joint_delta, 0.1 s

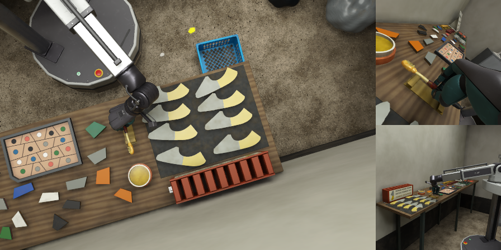R joints 23 76 168 -41 -86 116, 572 -364 849, 3 -12 -99, -64 -76 8, 6, tips 14 37 122, 21 59 122, 4 56 123, -12 56 119, -28 55 107. Torso joints 698. Base. Camera 837 -359 2144, -4 8 -100, 90 44 0

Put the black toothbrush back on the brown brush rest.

R499489500494516504494t500515494i500494498m501493497r500500500l500500500 B500500500
